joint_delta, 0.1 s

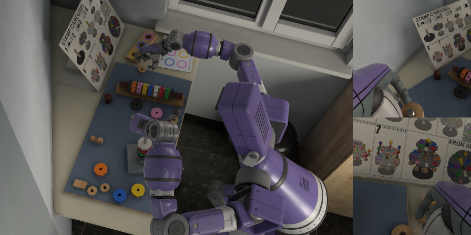R joints 121 73 -84 78 88 -49 31, 630 -453 32, 12 32 -94, 94 -35 0, 27, tips 16 18 106, 16 76 108, 6 44 74, -10 40 66. L joints 146 35 -71 104 92 -80 66, 511 -2 266, -12 -34 -93, -96 27 3, 19, tips 17 -23 107, 18 -68 108, 6 -45 63, -10 -43 56. Torso joints 244. Base. Camera 390 740 1539, 2 -54 -84, -97 -21 12

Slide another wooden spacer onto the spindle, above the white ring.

R501500500500500499500501t501500500i500500500m500500500r500500500 L495503499507496504503485t500491497i501510496m500500500r500500500 B500500500
